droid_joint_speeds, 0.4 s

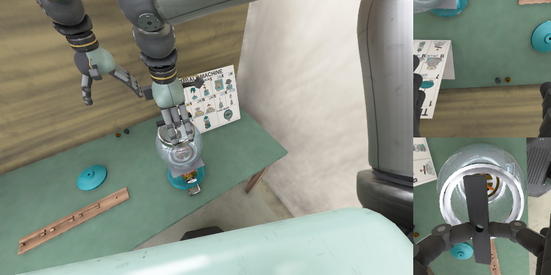R joints 130 5 -111 99 -67 37 -10, 470 30 375, 0 1 -100, -97 -24 -1, 14, tips 0 -19 129, 23 86 142, 0 13 130, -23 78 145. L joints 135 23 -133 85 -72 43 66, 585 214 407, -1 0 -100, -22 98 0, 126, tips 0 78 143, 23 -77 145, 0 -77 145, -23 -76 145. Torso joints 726. Base. Camera 126 -12 726, 59 -10 -80, -17 -99 0

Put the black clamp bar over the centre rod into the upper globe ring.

[-0.04, -0.01, -0.01, 0.01, 0.02, -0.04, 0.02, 1.00, 0.000, 0.000, 0.000, 0.000, 0.000, 0.000, 0.000, 0.000, 0.000, 0.000, 0.000, 0.000, 0.00, 0.00, 0.00, 0.00, 0.00, 0.00, 0.00, 0.00, 0.000, 0.000, 0.000, 0.000, 0.000, 0.000, 0.000, 0.000, 0.000, 0.000, 0.000, 0.000, 0.000, 0.000, 0.000, 0.000]
